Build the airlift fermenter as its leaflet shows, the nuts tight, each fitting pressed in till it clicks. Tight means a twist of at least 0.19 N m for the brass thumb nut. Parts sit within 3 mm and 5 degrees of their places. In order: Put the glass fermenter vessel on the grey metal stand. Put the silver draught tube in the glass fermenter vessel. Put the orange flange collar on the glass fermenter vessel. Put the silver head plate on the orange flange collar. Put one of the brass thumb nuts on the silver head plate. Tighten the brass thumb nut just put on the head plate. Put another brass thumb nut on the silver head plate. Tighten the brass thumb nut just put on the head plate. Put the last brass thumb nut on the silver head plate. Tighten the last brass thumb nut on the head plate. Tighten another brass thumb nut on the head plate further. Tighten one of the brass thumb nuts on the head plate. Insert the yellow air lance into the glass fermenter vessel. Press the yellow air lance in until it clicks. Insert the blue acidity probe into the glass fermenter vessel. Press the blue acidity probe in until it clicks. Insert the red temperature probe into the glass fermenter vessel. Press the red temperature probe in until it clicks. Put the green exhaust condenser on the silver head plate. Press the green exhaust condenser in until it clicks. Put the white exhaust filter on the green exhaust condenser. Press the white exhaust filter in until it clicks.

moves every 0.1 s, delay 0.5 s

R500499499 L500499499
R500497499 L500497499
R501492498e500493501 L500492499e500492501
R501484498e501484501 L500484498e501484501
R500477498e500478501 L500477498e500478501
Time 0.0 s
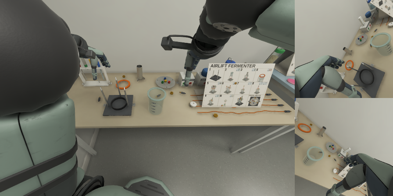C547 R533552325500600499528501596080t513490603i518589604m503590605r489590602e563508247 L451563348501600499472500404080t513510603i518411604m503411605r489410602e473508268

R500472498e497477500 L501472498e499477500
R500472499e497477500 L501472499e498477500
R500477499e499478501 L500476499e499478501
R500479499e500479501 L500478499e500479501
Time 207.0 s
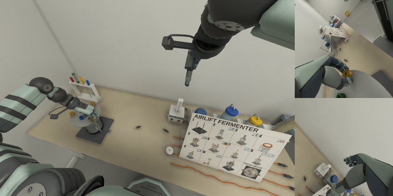C547 R533551325500600499528501596080t513490603i518589604m503590605r489590602e564508247 L421630331500600500400500505017t512476604i519446605m505447605r492464547e381574276

Lt501500500i500499500m500499500
Lt501501500i500498500m500498500
Lt501504500i500494500m500494499r500501501
Lt501505500i500494500m500493500r500501504
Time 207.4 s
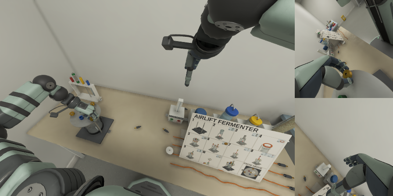C547 R533551325500600499528501596080t513490603i518589604m503590605r489590602e564508247 L421630331500600500401500512020t512479605i520445605m505446605r492464547e382574279

Lr500502505
Lt500501500i500498500r500502505
Lm501500500r500501504
Lr500500503
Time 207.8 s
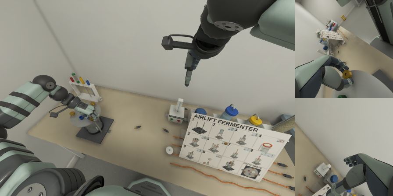C547 R533551325500600499528501596080t513490603i518589604m503590605r489590602e563508247 L420630331500600500401500512024t512480604i520443605m505444605r492464547e382574279

hold
hold
L501499499500486500500
L501499499500472500500
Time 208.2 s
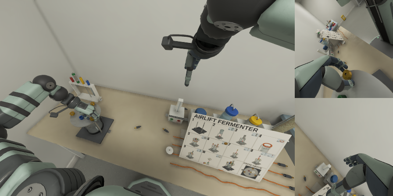C547 R533551325500600499528501596080t513490603i518589604m503590605r489590602e563508247 L420630331500600500401500512033t513484604i520438605m505438605r492466553e382574279

L500499498500459500500
L501498498501450500500
L502498499501445499500
L502498500500444499500
L501499500500444499500
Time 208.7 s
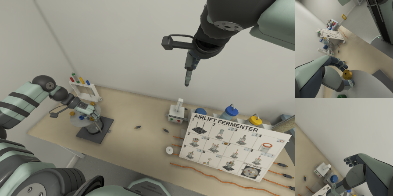C547 R533552325500600499528501596080t513490603i518589604m503590605r489590602e563508247 L420630331500600500400500499033t513484604i520438605m506438605r492466555e379575273

L501499500500446500500
L501499500500453500500
L500499500501464500500
L500499499501479500500
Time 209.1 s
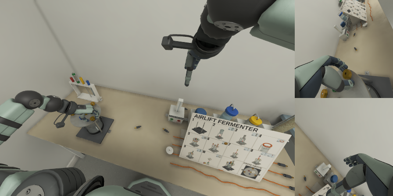C547 R533551325500600499528501596080t513490603i518589604m503590605r489590602e564508248 L421630331499600500419500442033t513484604i520438605m506438605r492466555e376579259

hold
hold
L500499499
hold
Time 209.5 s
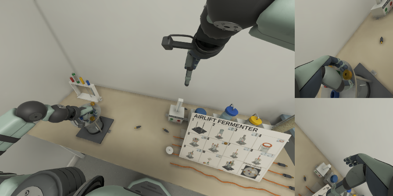C547 R533551325500600499528501596080t513490603i518589604m503590605r489590602e563508248 L421629332500600500480500402033t513484604i520438605m506438605r492466555e376580256

hold
Lt500499500i500502500m500501500
Lt500496500i500505500m500505500
L500499498t500496500i500505500
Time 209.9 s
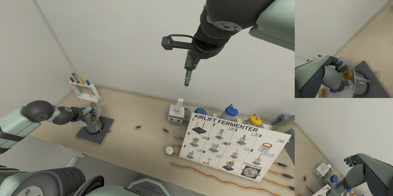C547 R533551325500600499528501596080t513490603i518589604m503590605r489590602e563508247 L420629332500600501499501400033t513484604i520438605m506438605r492466555e376579259

Lt500496500i500505500m500505500
Lt500496500
Li500503499
Lt501490497i500505498m500504498r500500498
Lt501483495i499508498m499507497
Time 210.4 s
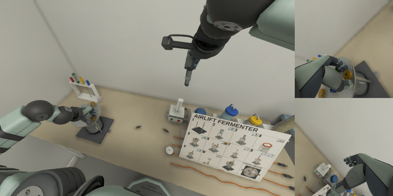C547 R533551325500600499528501596080t513490603i518589604m503590605r489590602e563508247 L420629332500600500498500400030t513482604i520440605m506440605r492466555e376578259

Lt501482494i499508498m499507497r500500498
Lt502482495i499509498m499508498r500500498
L501499500500502500500i499510497r500500498
L501499500500513500500t502488497i499507498m500504499r500500498
L501499499500526500500t502491498i499504499m501502499r500500498
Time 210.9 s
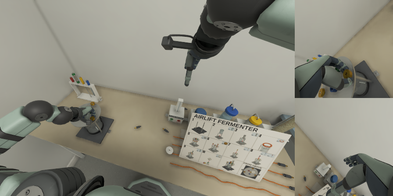C547 R533551325500600499528501596080t513490603i518589604m503590605r489590602e563508248 L420630332500600500498500400019t513478604i520445605m506445604r492466554e376579259

L501499499500540500500t501492498i499503499m501501499r500500498
L502499499500550500500t500495499i499502500m501500500r500500498
L502499499500555500500t500497499r500499499
L502499499500556500500
L502499498500556500500i500502499r500499501
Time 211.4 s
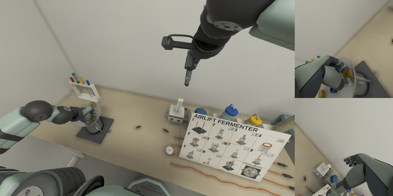C547 R533551325500600499528501596080t513490603i518589604m503590605r489590602e563508248 L420630332500600500491500400018t512477604i520447605m504447604r492466551e376579257

L502499498501553500500t500497500m499500500
L502499498501539499500t500496499r500500501
L501499498500523500500t500492498i500504499m500502499
L501499497500515500500t500488497i500505499m500504499r500500499
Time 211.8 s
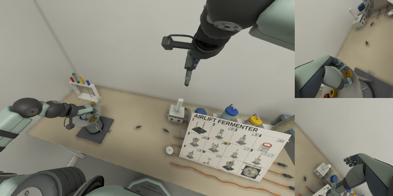C547 R533551325500600499528501596080t513490603i518589604m503590605r489590602e564508248 L421629332500600500432500426020t513478604i519445606m506446605r492466549e376580256

L501499497500513500500t500486496i499507498m500505498r500499498
L501499498500512501500t500488497i499506498r500500498
L501499498500508501500t501495499i500502499m500501499r500501500
Lt501501500i500499500m500499500r500501502
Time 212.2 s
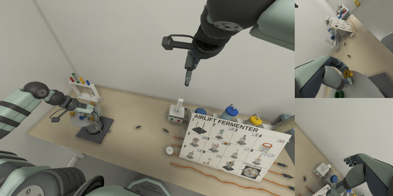C547 R533552325500600499528501596080t513490603i518589604m503590605r489590602e564508247 L421629331501600500401501488020t514479604i520445605m505446605r492465550e379575271

L501499498500501500500
Lt500501500i500499500m500499500
Lt500501500i500498500m500498500
Lt500502500i500497500m500497500
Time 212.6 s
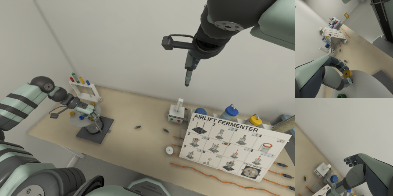C547 R533551325500600499528501596080t513490603i518589604m503590605r489590602e564508247 L421630331501600500400501508018t513477604i520446605m505447604r492464548e381574278

Lt500505500i500494500m500493500r500500501
Lt500504500r500501503
Lt500502500r500501504
L500499499500499500500m500498500
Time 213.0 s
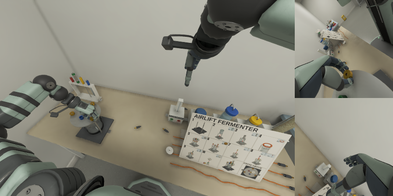C547 R533551325500600499528501596080t513490603i518589604m503590605r489590602e564508247 L421629331501600500401501511022t513480604i520444605m505445604r492465550e382574280

L500499499500489500500m500499500r500500502
L500499499501476500500m500500501
L500499498501462501500r500500501e487515460
L501498498500452500500
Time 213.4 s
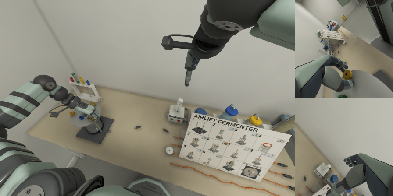C547 R533551325500600499528501596080t513490603i518589604m503590605r489590602e563508247 L421630331500600500401500511032t513484604i520439605m505439604r492466552e382574280

L502498499500446499500
L501499499500444500500
L501499500500444500500
L501499500500445500500
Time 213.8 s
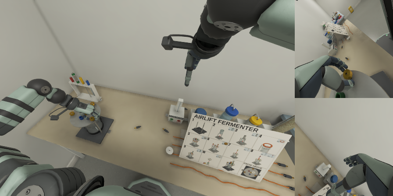C547 R533552325500600499528501596080t513490603i518589604m503590605r489590602e563508247 L420630331500600500401500488033t513484604i520438605m505438605r492466555e379575274

L500499499501452500500
L499499499501461500500
L499499499501476500500
L500499499500490500500
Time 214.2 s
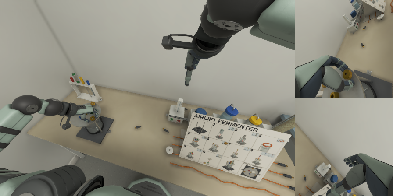C547 R533551325500600499528501596080t513490603i518589604m503590605r489590602e564508248 L421629332500600500436499423033t513484604i520438605m505438605r492466555e376583257

hold
hold
L501499499500500500500
L501499499
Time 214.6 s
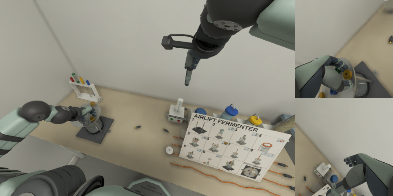C547 R533551325500600499528501596080t513490603i518589604m503590605r489590602e563508247 L420629332500600500497500400033t513484604i520438605m505438605r492466555e376581259

Lm500501500
Lt500496500i500504500m500505500
L501500498m500505500
Lt500496500i500504500m500505500
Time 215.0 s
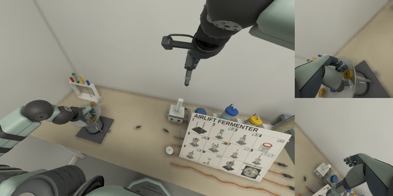C547 R533551325500600499528501596080t513490603i518589604m503590605r489590602e563508247 L420629332500600500499500400033t513484604i520438605m505438605r492466555e376581260

Lt500497500i500504500
Lt500501500i500499500m500501499
Lt500495499i500502500m500503499r500500499
Lt500499500m500501500r499500500
Lt500498500i500501500m500501500
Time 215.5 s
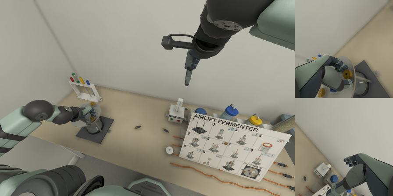C547 R533551325500600499528501596080t513490603i518589604m503590605r489590602e563508247 L420629332500600500499500400026t513481604i520441605m505442605r492466555e376581260

Lt501492498i499503499m500504498r500500499
Lt501487497i499505499m500506498r501500497
Lt501491498i500504499m500504499
L501499499500501500500t501489497i500504499m500505498r500500498
L501499499500511500500r500500498
L502499499500524500500t501487497i499506499m500507498r500500498
L502499499500538500500i499507498r500500498
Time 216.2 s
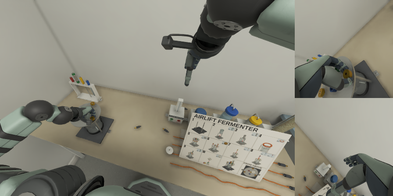C547 R533551325500600499528501596080t513490603i518589604m503590605r489590602e563508247 L420630332500600500499500400019t513477604i519445605m505446604r492466554e376581260

L502499499500548500500t501486496r500500498
L502499499500554500500t501488497i499505499m500506498r500500498
L502499499500556500500t501491497i500504499m500505498r500499498
L502499498500556500500t500493499i500503500m500503499
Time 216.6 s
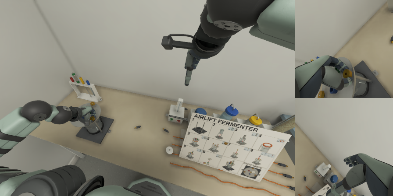C547 R533551325500600499528501596080t513490603i518589604m503590605r489590602e563508247 L420630331500600500488500401018t513477604i520445605m505446604r492466551e376582258

L501499498500555499500t500495499i500502499m500502499
L501499498500549499500t500496499i500501499r500499500
L502499498501539500500t500497500i500501500m500501500
L502498498501524500500t500499500i500501500
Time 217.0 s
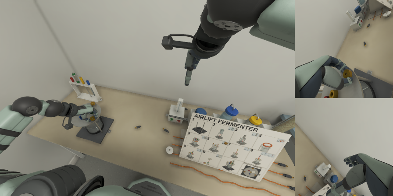C547 R533551325500600499528501596080t513490603i518589604m503590605r489590602e564508248 L421630332500600499428499430018t513477604i520445605m505447605r492466549e376583256

Lt500499500i500500501m500499500r500501500
Lt499500500i500499500
Li500499500m500499500
Lt500501500i500499500m500499500
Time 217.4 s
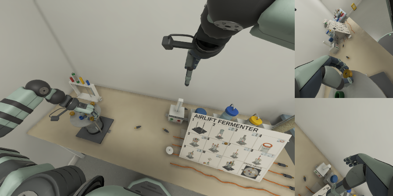C547 R533551325500600499528501596080t513490603i518589604m503590605r489590602e564508247 L421630331500600499400500496019t514478604i520445605m505446605r492465548e379576273

Lt500502499i500497500m500497500
Lt500506499i500494500m500492500r500500502
Lt500505500m500493500r500501504
Lt500502500m500496500r500501505
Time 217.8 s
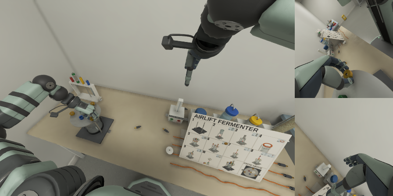C547 R533551325500600499528501596080t513490603i518589604m503590605r489590602e563508247 L421629331501600500401501511022t513479605i520444605m505445605r492465548e382573279

Lr500500505
L500499499500490500500
L500500499500476500500
L500500498500462500500r500500501
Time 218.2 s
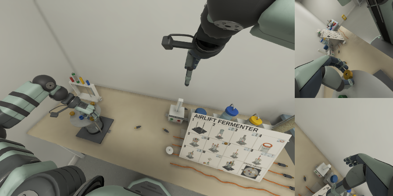C547 R533551325500600499528501596080t513490603i518589604m503590605r489590602e563508247 L421629331500600500401500511030t513483604i520440605m505440605r492466549e382573279

L500499498500452500500
L501498498500446500500
L502498499500444500500
L502499499500444500500
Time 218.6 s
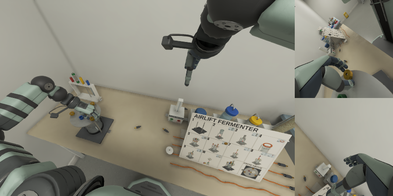C547 R533551325500600499528501596080t513490603i518589604m503590605r489590602e563508247 L421629331500600500400500501033t513484604i520438605m505438605r492466555e381574277

L501500500500445500500
L500499500501452500500
L500499499501461500500
L500499499501476500500
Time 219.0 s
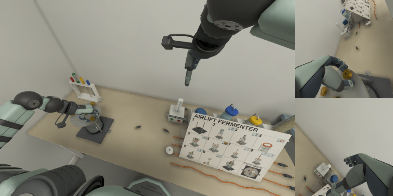C547 R533551325500600499528501596080t513490603i518589604m503590605r489590602e564508248 L421629332500600499429499429033t513484604i520438605m505438605r492466555e376583257

L500499499500490500500
hold
L500499498500500500500
hold
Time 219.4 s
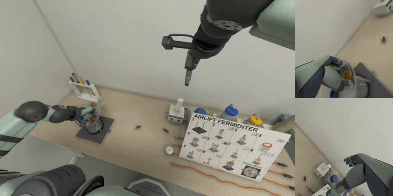C547 R533551325500600499528501596080t513490603i518589604m503590605r489590602e563508248 L421629332500600500490500401033t513484604i520438605m505438605r492466555e376583258

L501499499
Li500501500m500501500
Lt500496500i500505500m500504500
Lm500505500
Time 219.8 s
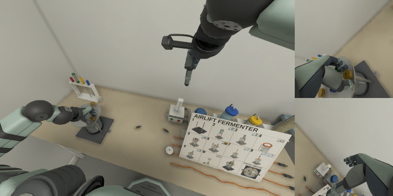C547 R533551325500600499528501596080t513490603i518589604m503590605r489590602e563508247 L420629332500600500499500400033t513484604i520438605m505438605r492466555e376582260

Lt499496500i500505500m500505500
Lt499496500
Lt500499500m500501500
Lt501493499i499504499m500503499r500500499
Lt501486497i499508498m500507498r500500497
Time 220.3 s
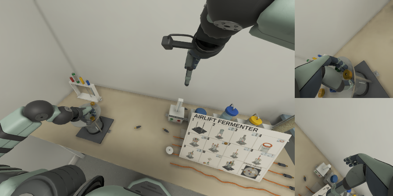C547 R533551325500600499528501596080t513490603i518589604m503590605r489590602e563508247 L420629332500600500499500400031t513483604i520439605m505439605r492466555e376582260

L501499499500501500500t502481494i499510497m500509497
L501499499500510500500t502483494
L501499499500524500500t501485496r500500498
L501499499500538500500t501489497i499507498m499505498r500500498
L501499499500549500500t501491498i499505499m499504499r500500498
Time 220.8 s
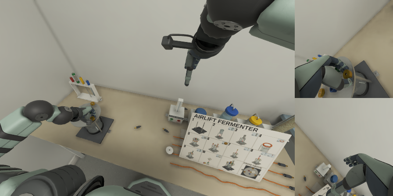C547 R533551325500600499528501596080t513490603i518589604m503590605r489590602e563508247 L420629332500600500499500400020t513478604i520445605m505445605r492466555e376582260

L501499499500554500500t500494498i499504499m500502499r500500498
L501499499501556500500t500495499m500501500r500499498
L501499499501556500500t499497499i499503499
L501499499500555500500m500501500r500499500
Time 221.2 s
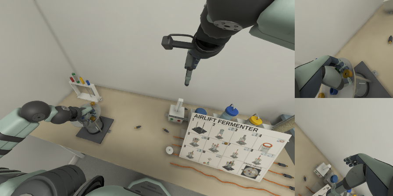C547 R533551325500600499528501596080t513490603i518589604m503590605r489590602e563508247 L420630332500600500476500403018t513477604i520446605m506446605r492466551e376584255

L501499499500548500500r500500501
L502499498500539500500t499495499
L502499498500524500500t500498500i500502500
L501499498500510500500t501500500i500499500m500499500r500500499
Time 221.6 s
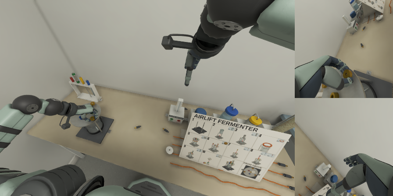C547 R533551325500600499528501596080t513490603i518589604m503590605r489590602e563508248 L420630332500600500421500438019t513477604i520445605m505446605r492466549e376582259

Lt500500499
Lt500501500i500499500m500498500
Li500498500m500498500
L501499499t500502500i500497500m500497500
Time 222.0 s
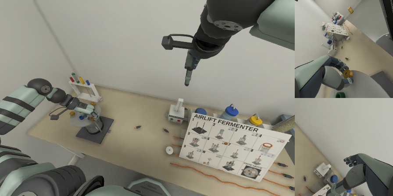C547 R533551325500600499528501596080t513490603i518589604m503590605r489590602e563508247 L421630331501600500400501502020t513478604i520445605m505446605r492465550e380574276

Lt500504500i500494500m500494500r500500501
Lr500501504
Lt499502500i500497500r500501505
Lr500501505
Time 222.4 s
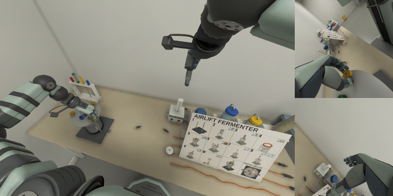C547 R533551325500600499528501596080t513490603i518589604m503590605r489590602e563508247 L421629331501600500401501511022t513479604i520444605m505445605r492465549e382573279

L500499499501490500500
L500499499501476500500
L500499498500462501500
L500499497500452500500
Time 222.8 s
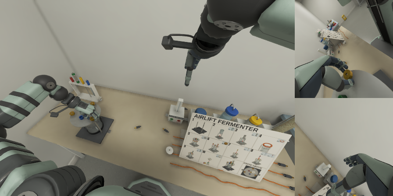C547 R533551325500600499528501596080t513490603i518589604m503590605r489590602e563508247 L421629331501600499401501511031t513483604i520438605m505439605r492466550e382573279

L501499498500446500500
L501499499500444500500
L502499499500444500500
L501499499501445500500
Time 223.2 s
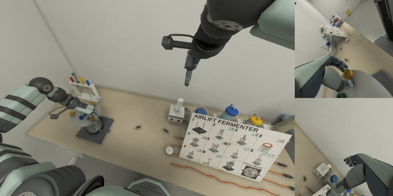C547 R533551325500600499528501596080t513490603i518589604m503590605r489590602e563508247 L420630331500600500400500495033t513483604i520438605m505438605r492467555e379575274

L500499499501452500500
L500499499501461499500
L500499500501476499500
L500499500500489500500
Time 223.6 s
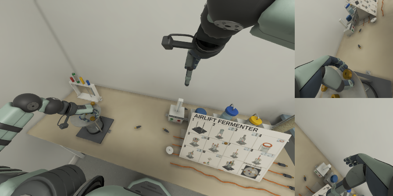C547 R533551325500600499528501596080t513490603i518589604m503590605r489590602e564508248 L421630332499600500429499430033t512483604i520438605m505438605r492467555e376584257

hold
hold
hold
Lt500498500i500503500m500502500
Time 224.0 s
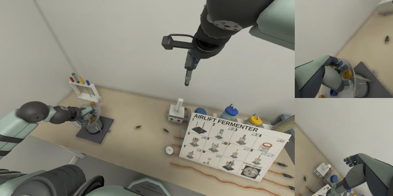C547 R533551325500600499528501596080t513490603i518589604m503590605r489590602e563508248 L420630332500600501494501400033t512483604i520438605m505438605r492467555e376582259

Lt500495500i500505500m500505500
Li500505500
Lt500496500i500504500m500504500
Lt500499500i500501500m500501500
